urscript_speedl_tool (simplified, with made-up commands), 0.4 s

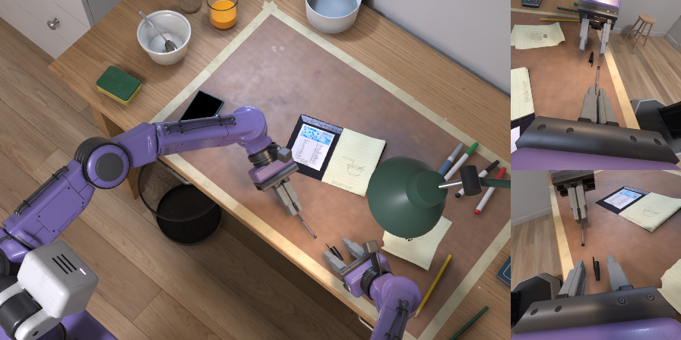R 156 1577 558, -48 55 68, 82 0 57, 40. L 60 1568 658, 48 55 -68, -82 0 -57, 7. Camera 1605, -2 90 43, 100 2 0

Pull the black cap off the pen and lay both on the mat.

right: speedl(in_tool([0.063, 0.000, -0.172, 0.00, 0.00, 0.00]), a=5)
right: rq_move(145)
left: speedl(in_tool([-0.028, 0.000, 0.018, 0.00, 0.00, 0.00]), a=5)
left: rq_move(254)
